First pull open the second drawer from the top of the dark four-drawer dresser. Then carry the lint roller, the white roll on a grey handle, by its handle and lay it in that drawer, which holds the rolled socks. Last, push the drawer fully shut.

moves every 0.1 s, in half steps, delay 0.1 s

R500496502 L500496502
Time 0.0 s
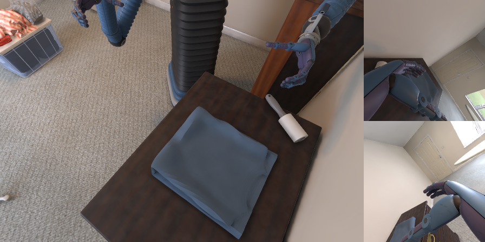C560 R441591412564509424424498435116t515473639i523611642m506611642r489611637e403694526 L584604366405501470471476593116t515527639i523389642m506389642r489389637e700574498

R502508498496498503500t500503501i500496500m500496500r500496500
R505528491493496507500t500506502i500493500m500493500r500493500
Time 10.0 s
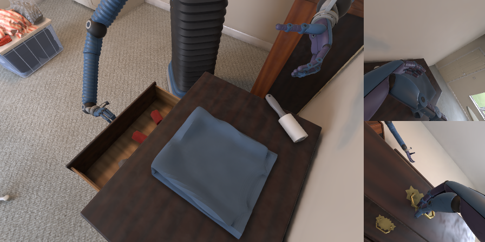C560 R413742392576537447530407479005t514528645i520548643m506548643r489550639e381672518 L582585360405507468468466589116t515527639i523389642m506389642r489388637e690543496

R484484515t501491500i501513499m500512499r501511499 L500434484510498497500
R475468522t501487500i503517499m499514498r501513499 L500452490508498497500
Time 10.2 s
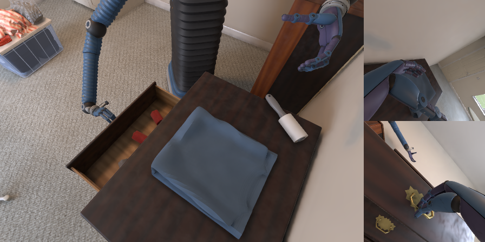C560 R412741392576537447530407479008t514527645i520551642m506550642r489553638e380672518 L582577357406510468466462586116t515527639i523389642m506389642r489388637e685532497

R468448529498500502500t501487499i503513500m500514500r501511499 L501464494
R478424532497498507500t500489499i502510501m500512501r500511500 L502478498502498500500
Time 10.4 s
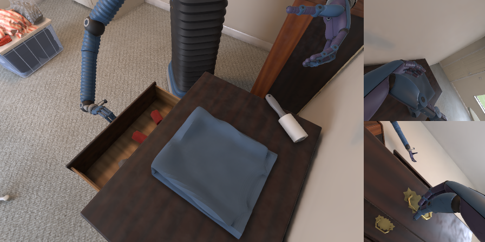C560 R409738395576538447531407478030t515518645i522564641m506562640r490563637e374667523 L582572355406512467465460585116t515527639i523389642m506389642r489388637e680524497

R504404526498496510500t500489499i501509501m501511502r500511500
R532394513498494512500t500488499i500510501m500511501r500511500 L502494502500500500500
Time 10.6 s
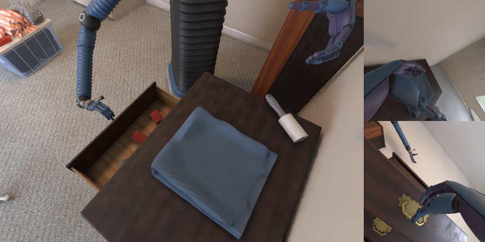C560 R407732397575539447533408479040t515513644i523568642m506568641r490568637e371663526 L582570355406512467465459584116t515527639i523389642m506389642r489388637e679523497

R553396504496492515500t500489498i500510500m500510500r500511500 L503496504
R566398498494492517500t500494499r500507500
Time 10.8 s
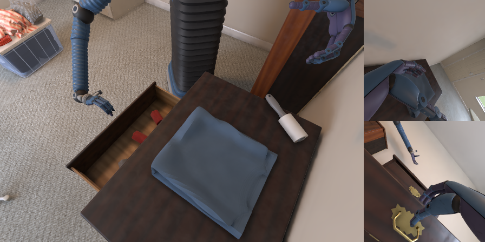C560 R410721399574542448538409480054t515506644i523575642m506575642r490575637e364654530 L582570355406512467465459584116t515527639i523389642m506389642r489388637e679523497

R568398496494492517500
R566400496494492515500t501500500
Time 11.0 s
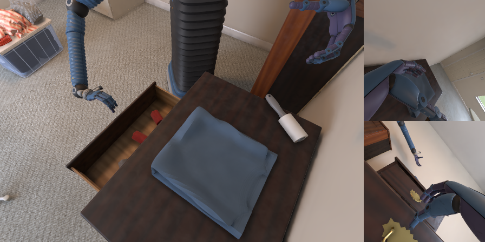C560 R417711399573546449544412483064t515501643i523580642m506580642r490581637e359646531 L582570355406512467465459584116t515527639i523389642m506389642r489388637e679523497

R566400496494492515500t500501500
R568400496496492517500
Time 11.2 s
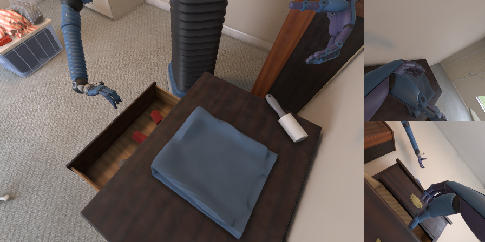C560 R425699398571550450551415487065t515501643i523581642m506581642r490582637e353634530 L582570355406512467465459584116t515527639i523389642m506389642r489388637e679523497

R568400496496492517500
R570402496494492517500
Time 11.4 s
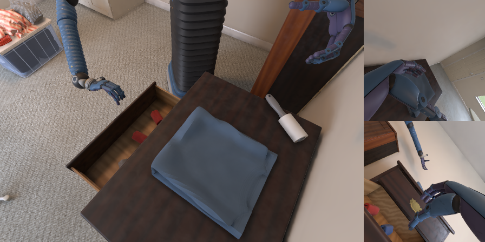C560 R431692397569553452555417488064t515502643i523581642m506581642r490582637e352630529 L582570355406512467465459584116t515527639i523389642m506389642r489388637e679523497

R574406495494492517500t500499500
R580408494494492517500
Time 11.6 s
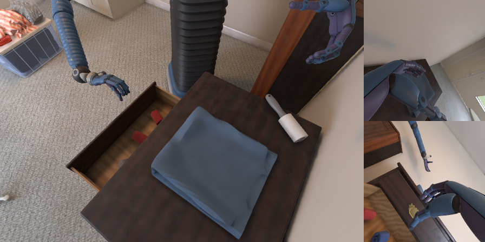C560 R438682397567557453561421491064t515502643i523581642m506581642r490582637e350623526 L582570355406512467465459584116t515527639i523389642m506389642r489388637e679523497

R584414493494492517500
R588418493494492517500
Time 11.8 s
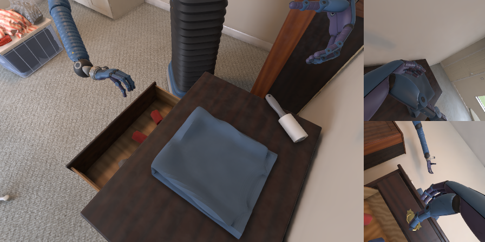C560 R446673396565561453566425494065t515501643i523581642m506581642r490582637e349617523 L582570355406512467465459584116t515527639i523389642m506389642r489388637e679523497

R592424490494492517500e515520463
R596430490495492519500e524546458
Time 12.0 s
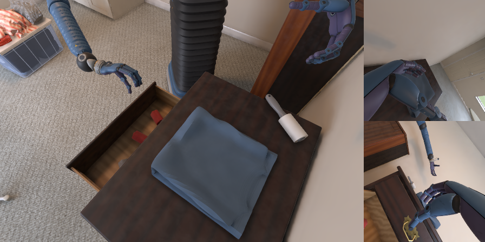C560 R456665395562564454571430498065t515501643i523581642m506581642r490582637e350615520 L582570355406512467465459584116t515527639i523389642m506389642r489388637e679523497

R599438489495492519500e532554445
R603442487495492519500e539552434 L502496502
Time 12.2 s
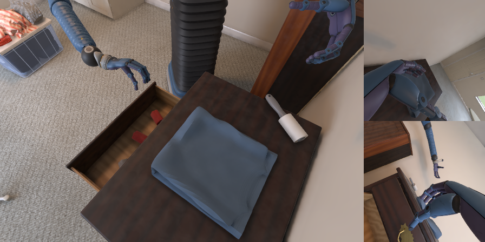C560 R465658394559567455576435501065t515501643i523581642m506581642r490582637e352618516 L582570355406512467465459584116t515527639i523389642m506389642r489388637e679523497

R607448486494490517500e549560424
R611456483494492517500e560566416
